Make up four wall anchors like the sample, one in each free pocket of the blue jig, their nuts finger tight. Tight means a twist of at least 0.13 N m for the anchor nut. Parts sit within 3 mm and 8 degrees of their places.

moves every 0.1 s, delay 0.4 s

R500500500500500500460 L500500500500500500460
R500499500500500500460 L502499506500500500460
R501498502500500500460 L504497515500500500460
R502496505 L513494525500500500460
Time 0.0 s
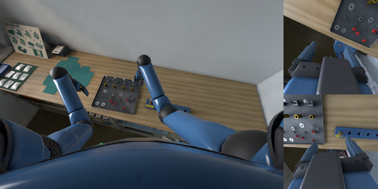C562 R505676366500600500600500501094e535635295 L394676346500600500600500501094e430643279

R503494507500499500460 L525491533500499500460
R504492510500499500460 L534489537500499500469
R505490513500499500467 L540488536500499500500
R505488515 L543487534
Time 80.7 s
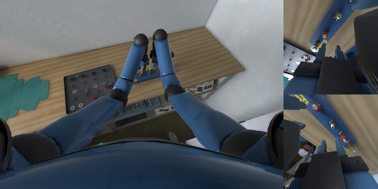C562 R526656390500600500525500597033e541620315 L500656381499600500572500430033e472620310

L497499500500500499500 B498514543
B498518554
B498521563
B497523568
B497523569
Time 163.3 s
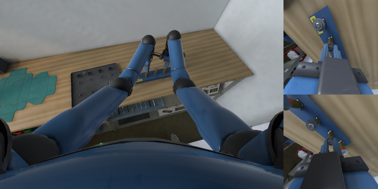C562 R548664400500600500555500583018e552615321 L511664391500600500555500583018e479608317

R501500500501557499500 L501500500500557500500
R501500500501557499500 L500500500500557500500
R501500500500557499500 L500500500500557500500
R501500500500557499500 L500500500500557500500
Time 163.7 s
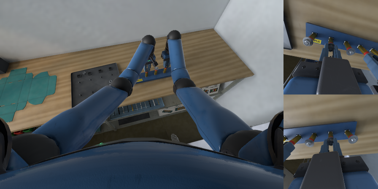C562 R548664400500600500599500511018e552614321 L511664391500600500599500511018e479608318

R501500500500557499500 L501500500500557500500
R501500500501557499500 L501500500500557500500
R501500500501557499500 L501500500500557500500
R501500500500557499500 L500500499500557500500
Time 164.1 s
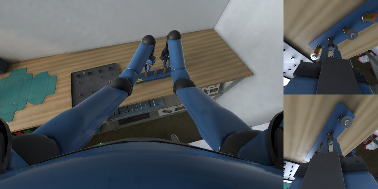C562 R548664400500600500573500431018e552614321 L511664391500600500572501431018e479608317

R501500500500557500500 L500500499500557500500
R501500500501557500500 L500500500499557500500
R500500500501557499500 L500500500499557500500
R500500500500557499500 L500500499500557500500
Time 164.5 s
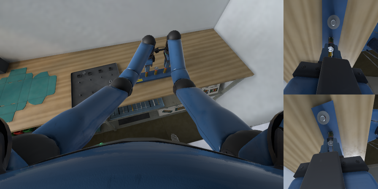C562 R548664400500600500494500400018e552614321 L511664391500600501494501400018e479608317

R501500500500553499500 L500500499500553500500
R501500500501533499500 L500500499500533500500
hold
hold
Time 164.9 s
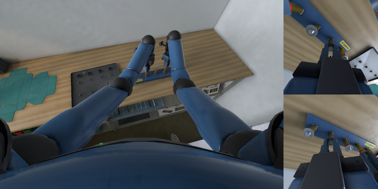C562 R548664400500600500420499441018e552614321 L511664391500600501419501441018e479608317

hold
R501500500500500500512 L500500500499500501512
hold
hold
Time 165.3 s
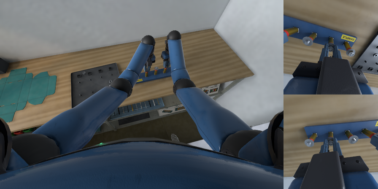C562 R548664400500600500406500466018e552615321 L511664391501600501406501466018e479609317

R500500500 L500500499500500500500
hold
hold
R500499500500487499500 L500499500500487500500
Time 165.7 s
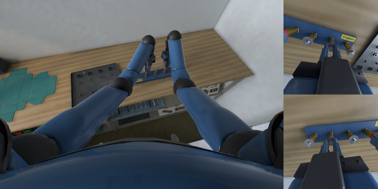C562 R548664400499600500406499466030e552615321 L511664391500600500406500466025e479608318

R500499500500464500500 L500499500500464500500
R500499500500449500500 L500499500500449500500
R500500499500444500500 L500500500500444500500
R500500499500443500500 L500500500500443500500
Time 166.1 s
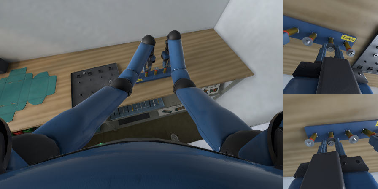C562 R548664400500600500407500464030e552615321 L511664390500600500407500464030e479608317

R500500500500443500500 L500499500500443500500
R500500500499443500500 L500499499500443500500
R500499499499443500500 L500500499500443500500
R500499500500443500500 L500500500500443500500
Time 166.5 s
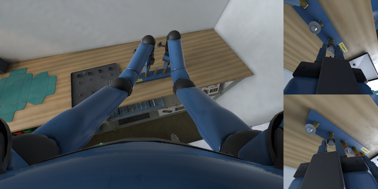C562 R548664400500600500468500405030e551615321 L511664391500600500468500405030e479608317

R500500500500443501500 L500499500500443500500
R500500499499443500500 L500499500500443500500
R500499499500443500500 L500500499500443500500
R499499500500443500500 L500500499500443500500
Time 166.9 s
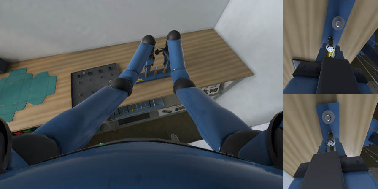C562 R548664400500600500552500415030e551615321 L511664391500600500552500415030e479608317

R500500500500443500500 L500500500500443499500
R500500500499443500500 L500499500500443499500
R500500500499443500500 L500500500500443500500
R500499500500443500500 L500500500500443500500
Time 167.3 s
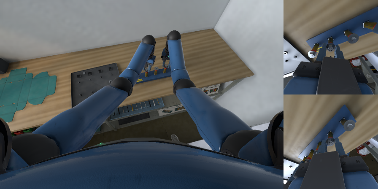C562 R548664400500600500599500485030e552615321 L511664390500600500599500485030e479608317

R500499499500443500500 L500499500500443500500
R500500499500444500500 L500499499500443500500
R500500500500444500500 L500500499500443500500
R500499500500443500500 L500500500500443500500
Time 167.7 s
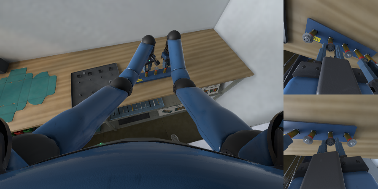C562 R548664400500600500575500567030e552615321 L511664391500600500575500566030e479608317

R500499500500443500500 L500500500500443500500
R500500500500443500500 L500499500500443500500
R500500499499443500500 L500499499500444500500
R500500499499456500495 L500499500501457500495
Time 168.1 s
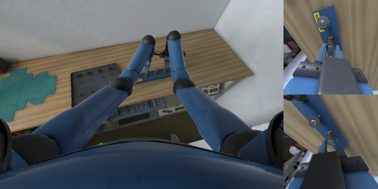C562 R548664400500600500497500600030e552615321 L511664391500600500497500600030e479607318

R500499500500479500500 L500500500501479500500
hold
hold
R500500500500500500495
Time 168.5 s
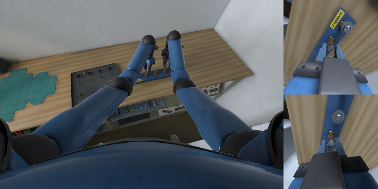C562 R548664400500600500427501568030e551614321 L511664391500600500427500569030e479608317

L500500499500500500495
R500500499500500500495
L500500500500500500495
L500499500
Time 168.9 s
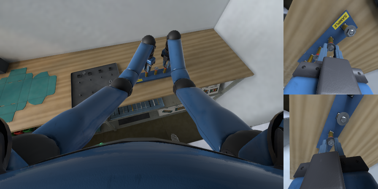C562 R548664400500600500424500564020e551614321 L511664391500600501424500565025e479608317

hold
R500499500500514500495 L500499500500513500500
R500499500500537500500 L500499500500537500495
R500500500500552500500 L500499500500552500500
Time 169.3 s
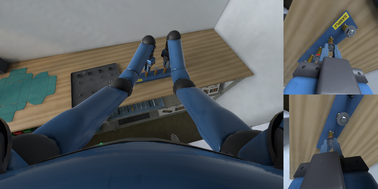C562 R548664400500600500424500564018e552615321 L511664391500600501424500565018e479608317

R500499500501556500500 L500499500500556500500
R500499500501557500500 L500499500500557500500
R500500500500557500500 L500499500500557500500
R500500500500557500500 L500499500500557500500
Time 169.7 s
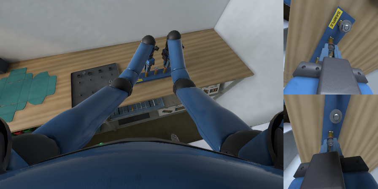C562 R548664400500600500462500593018e552614321 L511664391500600500462500592018e479608317

R500500500501557499500 L500499500500557500500
R500500500501557499500 L500499500500558500500
R500500500501557500500 L500499500500558500500
R500500500501558500500 L500499500501557500500
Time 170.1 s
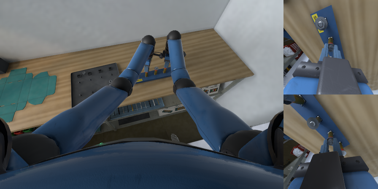C562 R548664400500600500546501589018e552614321 L511664391500600500546500589018e479608318

R501500500500558500500 L500499500501557500500
R501500500500557500500 L501499500500557500500
R501500500501557499500 L501499500500557500500
R500500500501557499500 L500499500500557500500
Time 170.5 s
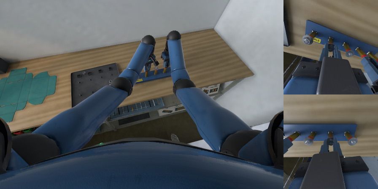C562 R548664400500600500598500521018e552615321 L511665391500600500598500521018e479608317

R500500500500557500500 L500500499500557500500
R500500500500557500500 L500500499500558500500
R501500500500557500500 L500500500500558500500
R500500500501557499500 L500500500500557500500
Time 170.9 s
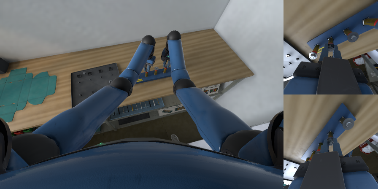C562 R548664400500600500579500438018e552615321 L511665391500600500579500439018e479608317

R500500500501557499500 L500500500500557500500
R500500500500557500500 L500500499501558500500
R501500500500558500500 L500500499501558500500
R501500500500545500500 L501499500500544501500
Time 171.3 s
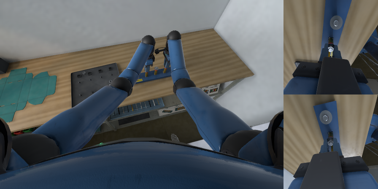C562 R548664400500600500503500400018e552615321 L511665391500600500503500400018e479608318

R500500500501522500500 L501499500500521501500
R500499500501506500495 L500499500500506500500
hold
hold
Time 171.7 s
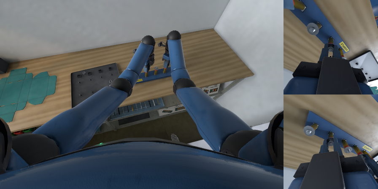C562 R548664400500600500431499427021e552614321 L511665391500600500431500428018e479608317

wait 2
L500499500500519500500
L500499500500538500500
L500499500500544500500
L500499499500541500505
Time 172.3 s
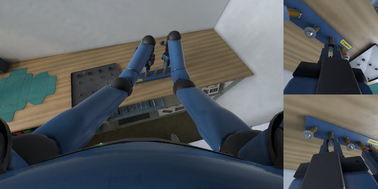C562 R548664400500600500428500431021e552615321 L511665391500600500427500431018e479608317

L500499499500526500500
hold
L500499499500502500500
hold
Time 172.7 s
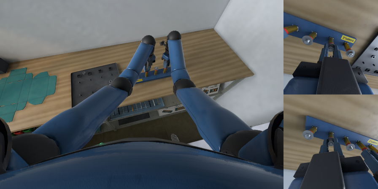C562 R548664400500600500428500431021e552615321 L511665391500600500403500477020e479608318

hold
hold
hold
R500499500500500499511 L500499500500500500512
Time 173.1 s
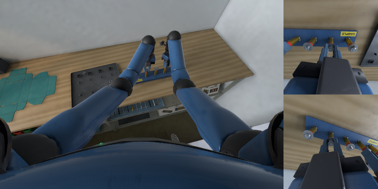C562 R548664400500600500428500431021e552615321 L511665390500600500400500492020e479608317

hold
hold
hold
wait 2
L500499499
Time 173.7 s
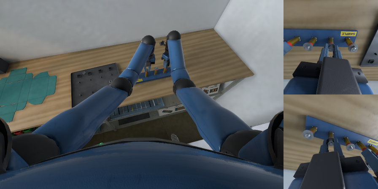C562 R548664400500600500428500431032e551614321 L511665391500600500400500492020e479608317

R500496499 L500493499
R500492499 L499486500500498500500
R498485499500497500500 L491481501500485500500
R494479498500492500500 L481479501500471500500
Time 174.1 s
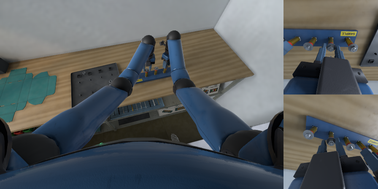C562 R548664400500600500428500431032e551615321 L511664391500600500400500492032e479608318

R484482494500481500500 L473487502500459500500
R476490491500470500500 L468495503500452500500
R472497489499464500500 L466500503500449500500
R472499489499463500500 L467500504500448500500
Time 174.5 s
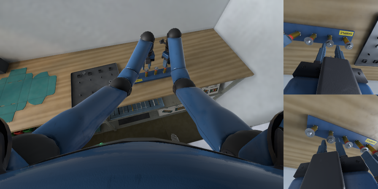C562 R547659400500600500430500428032e551614321 L508658391500600500403500476032e478608318

R472499489500463500500 L468500504500448500500
R472500489500463501500 L468500503500449500500
R472500489499463501500 L467499503500449500500
R472500489500462500500 L467499503500448500500
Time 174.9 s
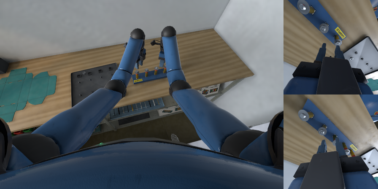C562 R535656395501600500476500403032e546617319 L493656393500600500452500412032e470613317

R471500489500462500500 L467500503500448500500
R472500489499463500500 L467500503500449500500
R472499490499463500500 L467500504500449500500
R473500490500464500500 L468500504500449500500
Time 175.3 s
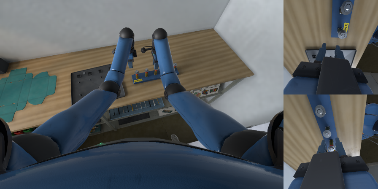C562 R523656391500600501534500406032e540619316 L478656394500600501529501404032e462615318

R476500491500468500500 L470499503500451500500
R481500492500474500500 L472499503500456500500
R487499494500482501500 L479499502500467500500
R492499497500489501500 L488499501500479500500
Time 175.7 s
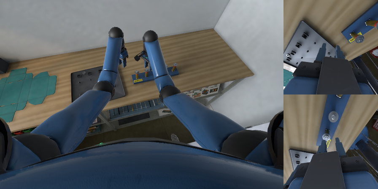C562 R510656386500600500579500439032e534620313 L464656396500600500588500453032e455616318

R496500499500495500500 L495499500500490500500
L499500500
hold
hold
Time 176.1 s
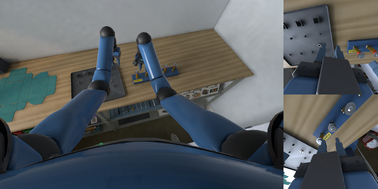C562 R504656384500600500594500465032e531620312 L455656397500600500600500503032e451615319

hold
B503503504
B509510512
R499500500 B515518520
B519524527
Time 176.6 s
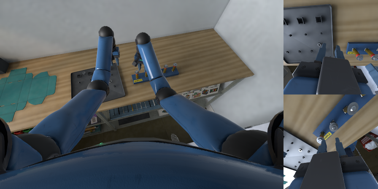C562 R504656384500600500594500466032e531620312 L454656397500600500600500506032e451615319

B523528533
R497500501 B525531536
B525532537
B524530536
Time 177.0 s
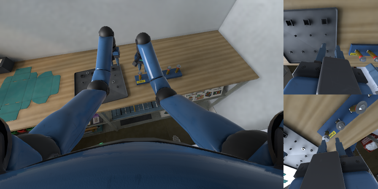C562 R503656384500600501594501466032e527620314 L453655397499600500600501505032e446615320

B523527533
B519523528
B515518522
B509511514
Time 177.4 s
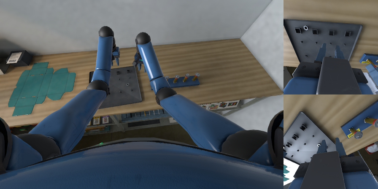C562 R504656383500600500594500466032e531620311 L454656397500600500600500505032e451615318

hold
hold
hold
hold
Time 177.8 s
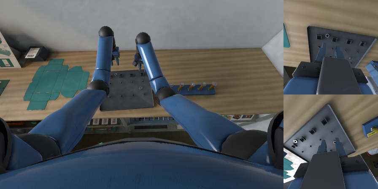C562 R504656383501600500594499466032e531620312 L454656397500600500600500505032e451615318

hold
hold
hold
hold
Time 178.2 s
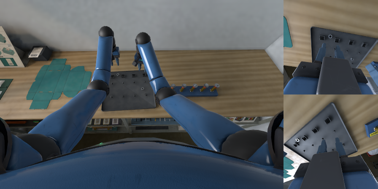C562 R503656384500600501594500466032e530620313 L454655397500600500600500505032e450615320

hold
hold
R500504497 L500504500500500500496
R499509492 L499509500
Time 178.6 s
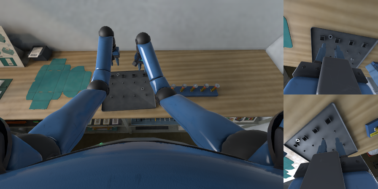C562 R504656383500600500594500466032e531620312 L454656397500600500600500505032e451615319

R499517485 L499516499
R500524478 L499523499
R500530473 L500530499
R500532471 L500533498
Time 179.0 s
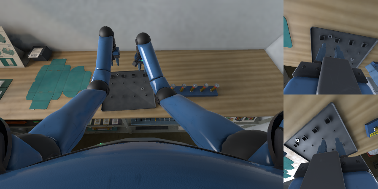C562 R504657383500600500594500466032e531622310 L454657397500600500600500505032e451616319

R500531473 L500531498
R500527477 L499527499
R500519483 L499518500
R500511489 L500510500
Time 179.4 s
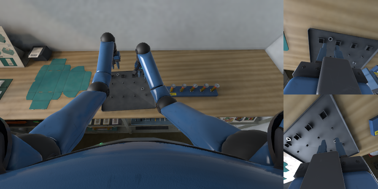C562 R503668373500600500594500466032e533632300 L454669397500600500600500505028e450618317

R500505495 L500504500
hold
R500500500
hold
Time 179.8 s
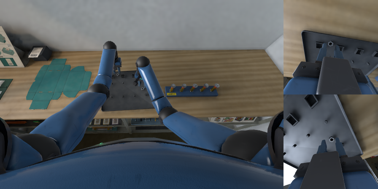C562 R504679364500600501594500466032e536637292 L454679396500600500600500505028e450618316

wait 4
R499500500
hold
hold
R500499500
R500500500 L500501500
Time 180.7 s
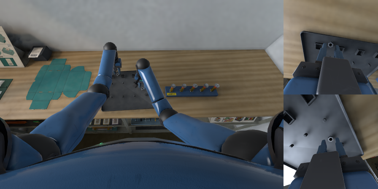C562 R503680363500600500594500466032e535637292 L453679396500600500600500505028e450618316

R500506500 L499507500500499500500
R500512499 L499512500
R500515499 L500515500
R500514499 L500514500
R500509500 L500508500
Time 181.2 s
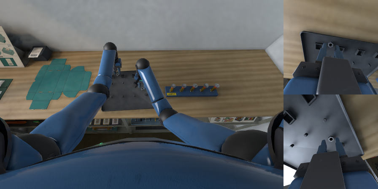C562 R503680363500600500594500466032e535637292 L453680396500600500600500506028e450618317

hold
hold
R500499499500500500468 L500500499500500500472
hold
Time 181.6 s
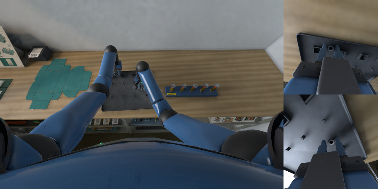C562 R503686363500600500594500466032e536638291 L453686396500600500600500506028e450618317

hold
hold
hold
hold
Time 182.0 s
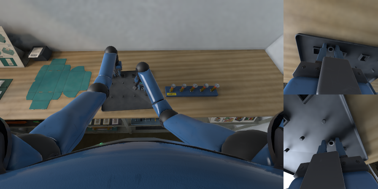C562 R503686363500600500594500466025e536638291 L453687396500600500600500506028e450618317

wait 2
R500492500 L500493500
R501483501500499500500 L501486499500499500500
R506471506500489500500 L505475499500494500500
R512465511500476500500 L512467498500486500500
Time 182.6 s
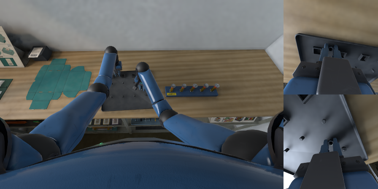C562 R503686363500600500594500466018e536638291 L453687396500600500600500506018e450618317

R518470518500463500500 L522470497500472500500
R523479523499453500500 L531478495499460500500
R525483525499449500500 L536482495499455500500
R526483525500448499500 L537482496500454500500
